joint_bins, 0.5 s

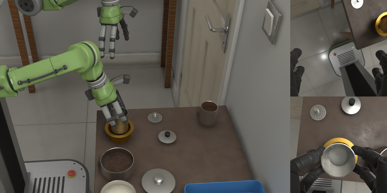R joints -6 -48 47 108 148 103 -122, 380 -168 96, 36 4 -93, 10 -99 0, 44, tips 19 -30 147, 18 30 146, -18 30 146, -18 -30 146. L joints -20 -44 86 79 120 155 -155, 379 64 213, 5 -12 -99, -38 -92 9, 126, tips 18 74 147, 18 -74 147, -18 -74 147, -18 74 147. Torso joints 774. Base. Camera 370 -1053 907, 8 76 -64, 100 -9 2

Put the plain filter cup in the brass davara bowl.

127 133 113 121 138 103 139 58 128 128 128 128 128 128 128 128 128 128 128 128 128 128 128 128 128 128 128 255 128 128 128 128 128 128 128 128 128 128 128 128 128 128 128 128
